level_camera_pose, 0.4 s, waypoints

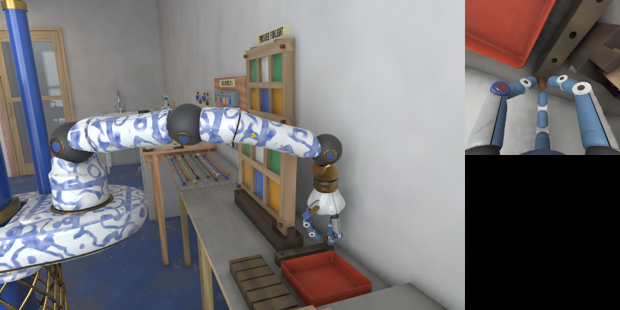R 231 409 776, 8 98 19, -30 -16 94, 23, tips 0 -19 146, 17 9 147, -17 10 147. Base. Camera 1263, -1 22 97, 100 4 0
R558602444508598519470484594023t500500500i500500500m500500500 B500500500

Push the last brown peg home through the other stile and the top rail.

R558602444508598519470484594011t500506500i493496500m506496500
